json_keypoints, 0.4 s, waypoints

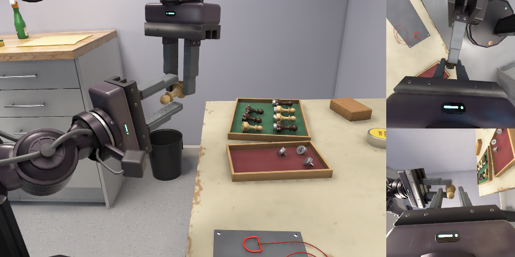R 441 280 193, -5 99 12, -2 12 -99, 38. L 442 300 203, 2 -13 -99, -99 -14 0, 26. Camera 803 -10 350, -67 61 -43, 69 72 -5
{"right": {"points": [447.4, 161.4, 178.1, 441.6, 276.8, 221.4, 440.5, 283.8, 164.1]}, "left": {"points": [439.5, 315.3, 322.0, 419.1, 296.7, 203.0, 464.3, 303.2, 203.0]}}

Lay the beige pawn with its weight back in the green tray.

{"right": {"points": [467.9, 103.0, 162.6, 452.3, 216.0, 209.7, 451.5, 224.9, 152.8]}, "left": {"points": [429.9, 357.6, 322.8, 422.6, 340.4, 203.9, 442.4, 343.2, 203.9]}}
